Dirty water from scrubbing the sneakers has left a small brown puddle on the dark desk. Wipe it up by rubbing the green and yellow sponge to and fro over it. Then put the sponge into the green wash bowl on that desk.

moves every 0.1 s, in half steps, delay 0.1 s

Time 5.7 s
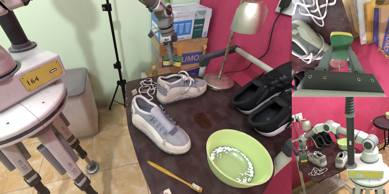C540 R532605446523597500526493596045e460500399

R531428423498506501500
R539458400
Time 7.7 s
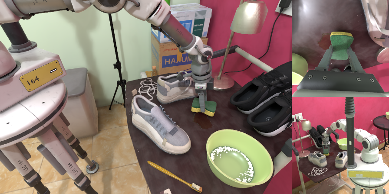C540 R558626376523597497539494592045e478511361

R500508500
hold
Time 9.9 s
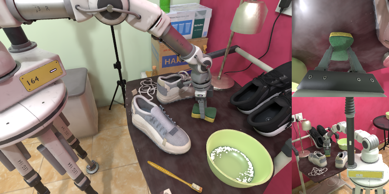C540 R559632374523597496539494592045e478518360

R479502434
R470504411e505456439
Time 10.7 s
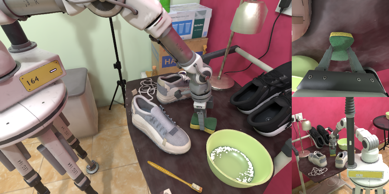C540 R555632360523597497539494592045e479511350

R539504583
R529502563
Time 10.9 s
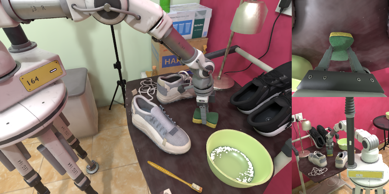C540 R559632368523597497540494592045e479516355

R510502517
R492504479
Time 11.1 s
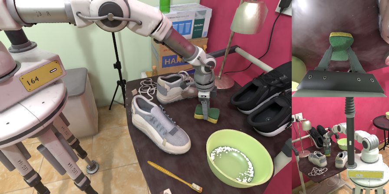C540 R561632372523597496540494592045e478521359

R473502436
R464504413
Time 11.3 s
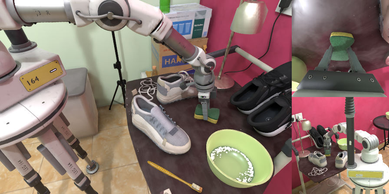C540 R561632371523597497539494592045e478520358

R465502414
R473502436
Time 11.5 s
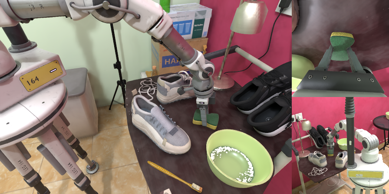C540 R557632361524597497539493592045e479515354

R483490463
R491474481
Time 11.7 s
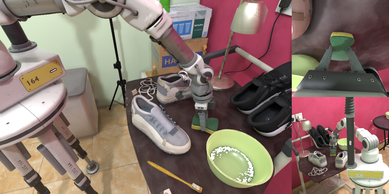C540 R555632356523597497539493592045e479511349

R499442496
R500414500
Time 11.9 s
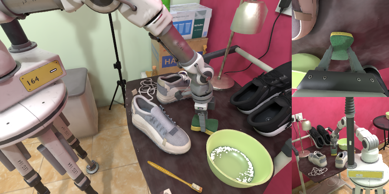C540 R554629355523597497539494592045e478508348

R499392498
R496386491
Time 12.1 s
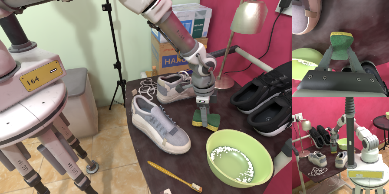C540 R554620355523597497539494592045e477502348

R487396465
R475414439
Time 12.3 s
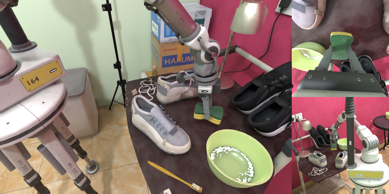C540 R554608353524597497539494592045e475493347

R467448418
R465476414
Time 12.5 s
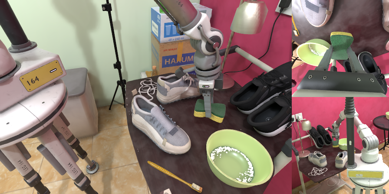C540 R551601347523597497539494592045e472485343

R471496430
R483500453
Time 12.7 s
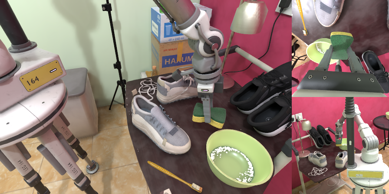C540 R547599339523597497539494592045e470480338

R492500479
hold
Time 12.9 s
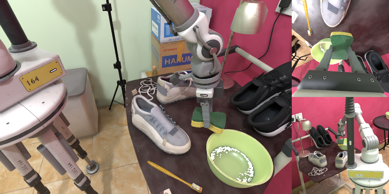C540 R546599335523597497539494592045e469479335

hold
R500500500
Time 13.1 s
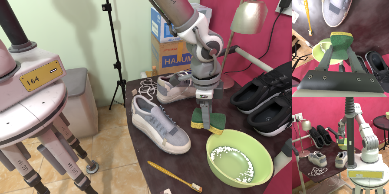C540 R545599334523597497539494592045e469478334

hold
R504500495
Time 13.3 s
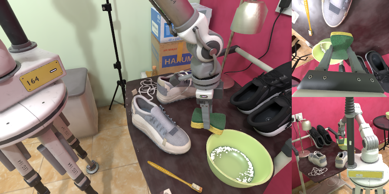C540 R545599334523597497539494592045e469478334

R511500487498498501500
R526500471498492501500
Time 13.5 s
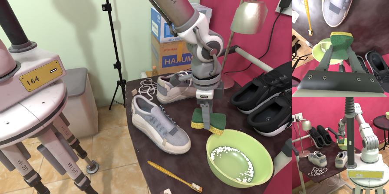C540 R546599334523597497539494592045e469479334

R541502455498486501500
R557504436497482500500
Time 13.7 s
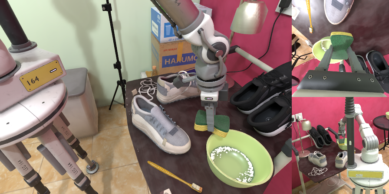C540 R548599331523597497536495593045e469480332

R567508426496478501500
R569526428496478501500
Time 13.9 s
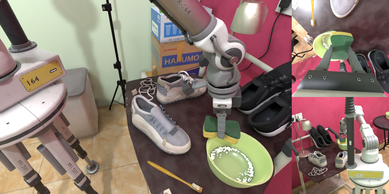C540 R553599326523597497532495595045e471485328

R557556436496480501500
R538582457497486500500
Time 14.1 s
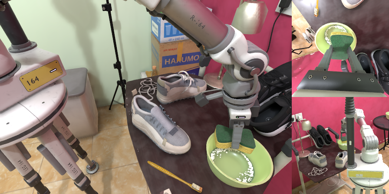C540 R561602317522598497523497597045e473494324

R520596480
R507592492
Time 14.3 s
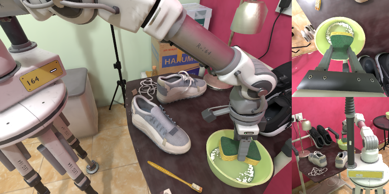C540 R564611313522598498519498598045e475505322

R500580500
R500558500
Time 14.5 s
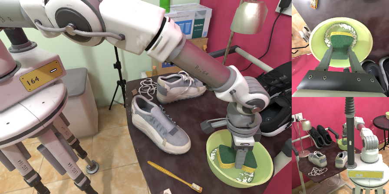C540 R564620313522598498519498598045e476515322

R501542502
R501526502
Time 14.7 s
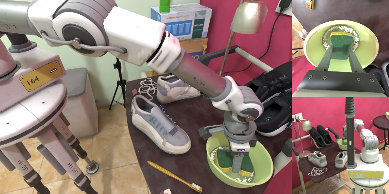C540 R564625313522597498519498598045e476520323

hold
R500502500
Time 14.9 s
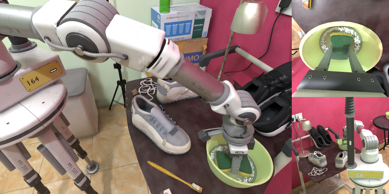C540 R564627313522597498519498598045e476523323

hold
hold
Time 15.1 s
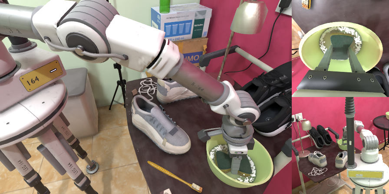C540 R564628313522597498519498598045e476523323

R500500500500500500535
hold
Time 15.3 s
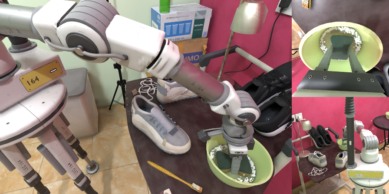C540 R564628313522597497519498598045e476523323

hold
hold
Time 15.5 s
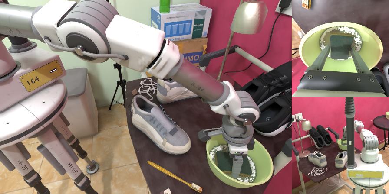C540 R564628313522597497519498598066e476523323

hold
hold
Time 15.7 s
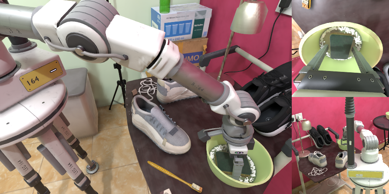C540 R564628313522597497519498598080e476523323

R500494500
R497482500
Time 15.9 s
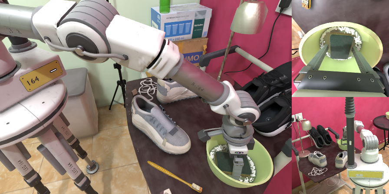C540 R564628313522597497519498598080e476523323

R496458501
R493432500e497430485
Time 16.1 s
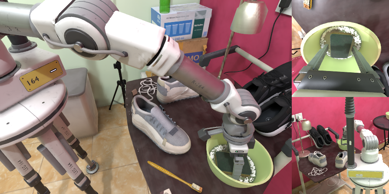C540 R564626313522597497519498598080e476522323

R488408501e489406481
R481394501
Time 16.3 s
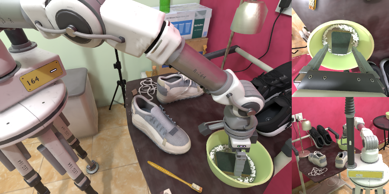C540 R563620313523597497519498598080e476515322

R471388504
R457392509
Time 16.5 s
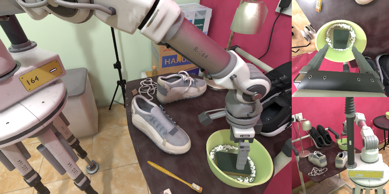C540 R562610313523597497519498598080e474504320

R444402508
R438418510
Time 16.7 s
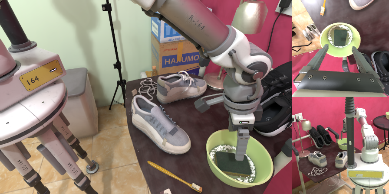C540 R557597314523597497519498598080e471492319

R443438510
R459458508
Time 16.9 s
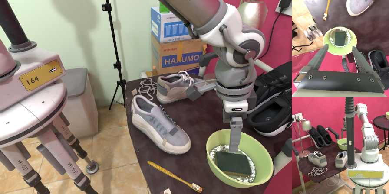C540 R551589315523597497519498598080e467481319

R476476505
R490490503
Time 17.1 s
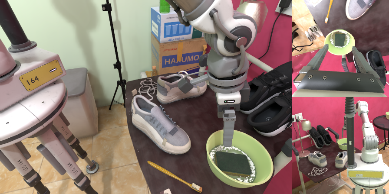C540 R548586316523597497519498598080e463475319

hold
hold
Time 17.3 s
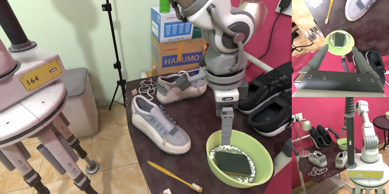C540 R546585316523597497519498598080e462473320

hold
hold
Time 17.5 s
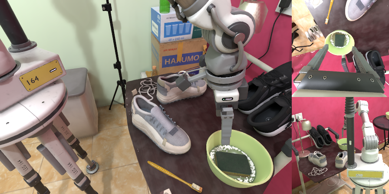C540 R546585316523597497519498598080e462473320

hold
hold
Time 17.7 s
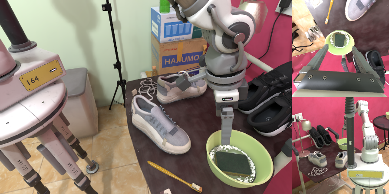C540 R546585316522597498519498598080e462473320

hold
hold
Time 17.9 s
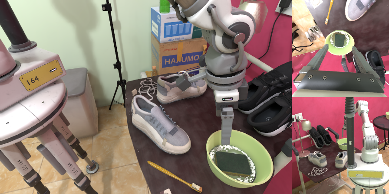C540 R546585316522597498519498598080e462474320

hold
hold
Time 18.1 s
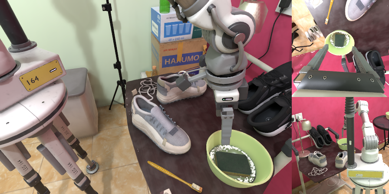C540 R546585316522597498519498598080e462474320

hold
hold
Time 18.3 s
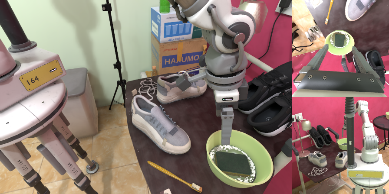C540 R546585316522597498519498598080e462474320

hold
hold
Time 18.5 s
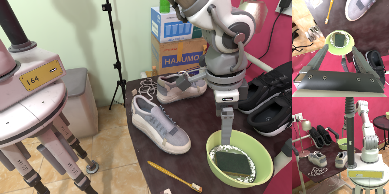C540 R546585316522597498519498598080e462474320

hold
